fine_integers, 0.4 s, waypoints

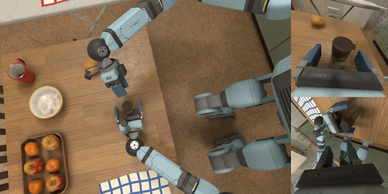R 642 -238 194, -24 67 -70, -18 -74 -65, 42. L 642 -186 59, 0 -98 -21, -100 0 -1, 94. Camera 583 -34 920, -3 -21 -98, -98 21 -1
64156,-23824,19370,-23812,1028,3735,4166,64233,-18596,5938,13594,-13698,11059,9369

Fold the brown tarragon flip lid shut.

65054,-26585,22712,-23945,1024,3732,9375,64276,-11013,9573,13624,-13648,11003,9369
